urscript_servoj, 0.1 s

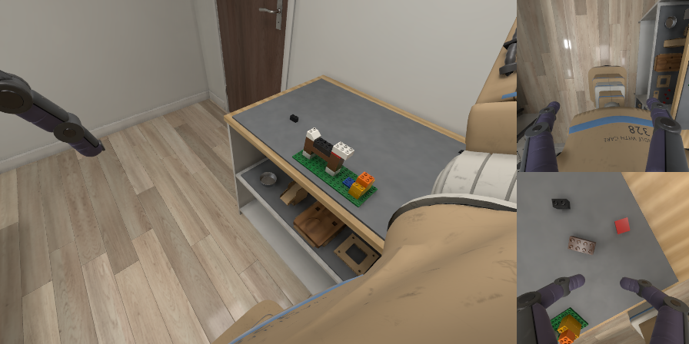R joints 153 44 68 110 50 28 -44, -22 -639 128, 0 0 -100, -79 62 0, 47, tips 0 -33 134, 0 31 131. L joints 169 -6 -120 83 -61 81 -90, 278 51 399, 0 0 -100, 0 -100 0, 126, tips 0 75 146, 0 -74 147. Torso joints 444. Base. Head -38 48. Camera 86 -52 511, 53 -41 -74, -62 -79 0
servoj([2.6688, 0.7709, 1.1928, 1.9122, 0.8697, 0.4806, -0.7748]) # right
rq_move(160) # right
set_thumb([0.000, -0.033, 0.134]) # right
set_index([0.000, 0.031, 0.131]) # right
servoj([2.9578, -0.1065, -2.0962, 1.4448, -1.0564, 1.4137, -1.5788]) # left
rq_move(0) # left
set_thumb([0.000, 0.075, 0.146]) # left
set_index([0.000, -0.074, 0.147]) # left
set_torso([0.444])
set_base([0.000, 0.000, 0.0000])
set_head([-0.6633, 0.8357])

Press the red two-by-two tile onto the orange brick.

servoj([2.6763, 1.0027, 1.0166, 1.7257, 1.0671, 0.4132, -0.9266]) # right
rq_move(159) # right
set_thumb([0.000, -0.035, 0.134]) # right
set_index([0.000, 0.030, 0.131]) # right
servoj([2.9616, -0.1099, -2.1018, 1.4412, -1.0552, 1.4194, -1.5827]) # left
set_torso([0.443])
set_base([0.000, 0.000, -0.0001])
